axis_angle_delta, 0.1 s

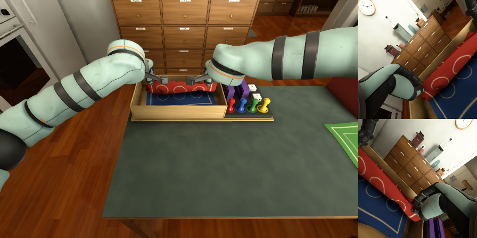R 708 -93 82, 25 -1 -97, 97 -3 25, 0, tips 11 38 102, 19 45 104, 2 49 105. L 721 95 78, 25 -1 -97, -97 3 -25, 0, tips 15 -38 102, 18 -49 105, 3 -46 104. Base. Head 0 28. Camera 267 0 403, 67 0 -75, 0 -100 0

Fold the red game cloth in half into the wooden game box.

right position: -0.7 0.0 -0.6; rotation: 0.00 1.00 0.00 2.1; thumb: 0.5 2.4 -1.4; index: -0.2 -1.6 -0.9; middle: 0.2 -1.1 -0.5
left position: -0.5 0.0 -0.6; rotation: 0.00 1.00 0.00 1.1; thumb: 0.2 -2.5 -1.5; index: -0.1 2.1 -1.0; middle: 0.1 0.8 -0.4
base: 0.0 0.0 0.0
